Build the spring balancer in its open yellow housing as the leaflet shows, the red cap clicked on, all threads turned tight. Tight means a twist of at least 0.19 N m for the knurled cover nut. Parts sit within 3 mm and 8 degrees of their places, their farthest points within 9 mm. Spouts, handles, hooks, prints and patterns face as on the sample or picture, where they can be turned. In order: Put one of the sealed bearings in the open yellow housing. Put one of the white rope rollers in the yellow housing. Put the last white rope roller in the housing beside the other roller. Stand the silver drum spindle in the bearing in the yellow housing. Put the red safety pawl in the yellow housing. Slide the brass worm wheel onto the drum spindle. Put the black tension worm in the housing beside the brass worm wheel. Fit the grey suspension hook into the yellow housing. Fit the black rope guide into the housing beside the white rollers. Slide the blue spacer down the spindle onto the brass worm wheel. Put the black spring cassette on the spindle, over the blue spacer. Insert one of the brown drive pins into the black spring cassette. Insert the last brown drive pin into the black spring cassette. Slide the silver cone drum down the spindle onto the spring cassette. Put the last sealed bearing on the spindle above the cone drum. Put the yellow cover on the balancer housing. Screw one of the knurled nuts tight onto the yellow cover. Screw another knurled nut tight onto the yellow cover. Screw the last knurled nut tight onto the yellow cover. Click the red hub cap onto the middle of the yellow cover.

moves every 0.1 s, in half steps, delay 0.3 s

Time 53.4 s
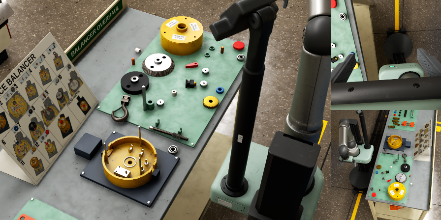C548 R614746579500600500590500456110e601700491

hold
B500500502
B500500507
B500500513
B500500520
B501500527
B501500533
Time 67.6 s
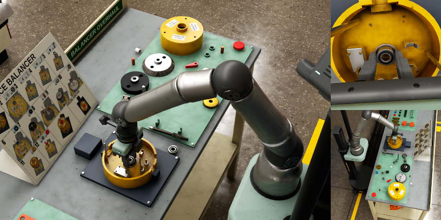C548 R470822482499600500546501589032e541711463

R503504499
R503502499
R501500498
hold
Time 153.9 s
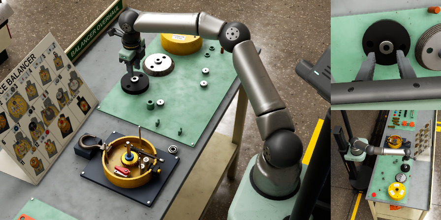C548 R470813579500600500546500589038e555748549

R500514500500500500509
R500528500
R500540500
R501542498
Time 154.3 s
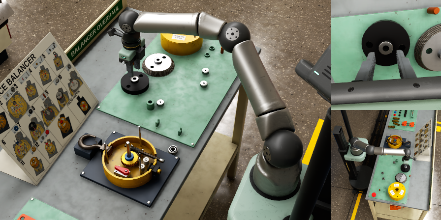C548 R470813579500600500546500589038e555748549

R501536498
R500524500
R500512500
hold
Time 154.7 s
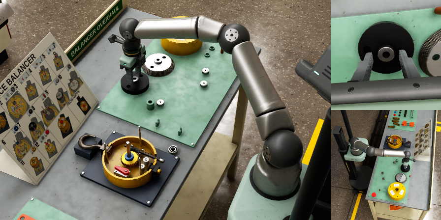C548 R470821578500600500546500589047e555751550

hold
R500500500500500500460
R500500500500500500460
R500500500500500500460
R500500500500500500490
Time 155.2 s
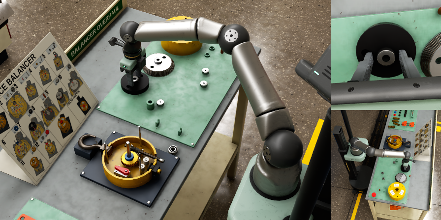C548 R470824578500600500546500589047e555752551

R500496500500500500490
R499482493500500500490
R501464482500498500500
R500444459
R501430435500496500500
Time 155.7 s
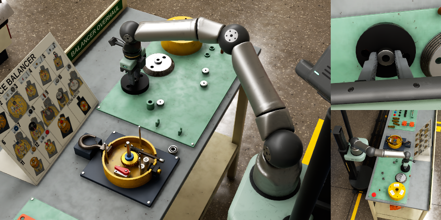C548 R470824578500600500546500589031e555752551

R502432417500496500500
R501442410500496500500
R500450407500494500500e510448465
R500452404500494500500
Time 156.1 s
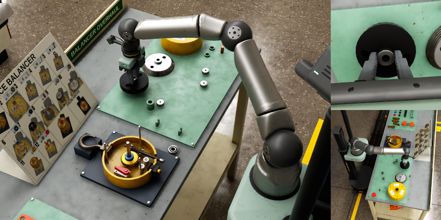C548 R470814570500600500545500590031e557745548

R502452401500494500500
R502456403500494500500
R501456402499494502500
R501456402499494502500
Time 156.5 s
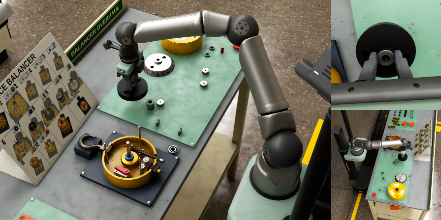C548 R470803549500600500541500591031e559734541

R502456403500494500500
R502456403
R501456402500496500500
R500458404500494500500
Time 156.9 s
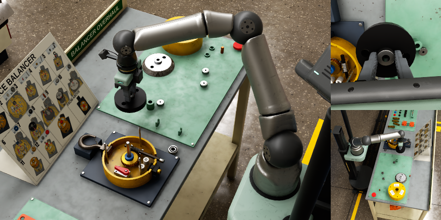C548 R470795528500600500537500593031e560726533

R502464401500494500500
R502470401500494500500
R501484405500494500500
R502500417500494500500
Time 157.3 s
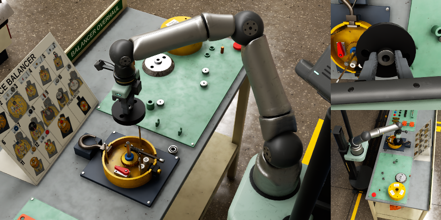C548 R470786506500600500533500594031e558720525

R500516445
R500522475
R500514496
hold
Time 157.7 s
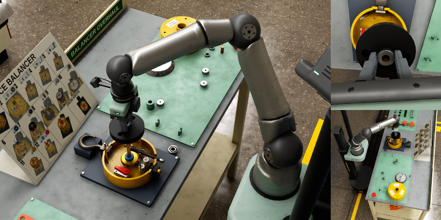C548 R470784486500600501529499596031e554717517

hold
R500494500
R500498500
R501506498
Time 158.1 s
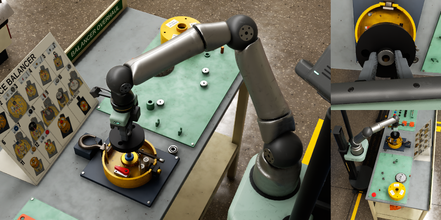C548 R470787482500600501529499596031e553717517

R501516498
R500518500
R502518501
R502518501
